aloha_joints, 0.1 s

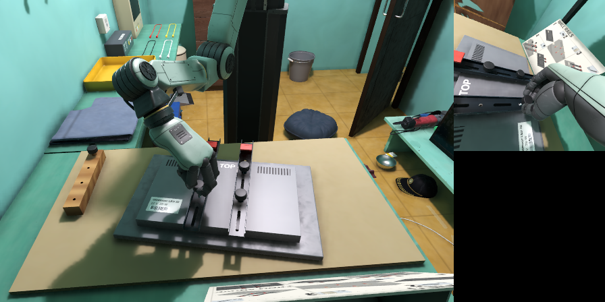R joints 15 31 79 37 -99 -69, 676 -24 122, 0 1 -100, 44 90 1, 18, tips 19 38 148, 31 75 150, 8 75 150, -13 52 68. Torso joints 684. Base. Camera 1128 142 595, -76 -16 -62, -20 98 -1
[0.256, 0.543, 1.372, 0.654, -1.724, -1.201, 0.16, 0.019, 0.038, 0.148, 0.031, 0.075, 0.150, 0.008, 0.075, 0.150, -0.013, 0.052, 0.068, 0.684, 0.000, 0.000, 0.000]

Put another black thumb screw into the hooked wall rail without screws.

[0.256, 0.539, 1.358, 0.652, -1.709, -1.212, 0.02, 0.021, 0.049, 0.145, 0.030, 0.069, 0.148, 0.008, 0.070, 0.148, -0.013, 0.052, 0.068, 0.684, 0.000, 0.000, 0.000]
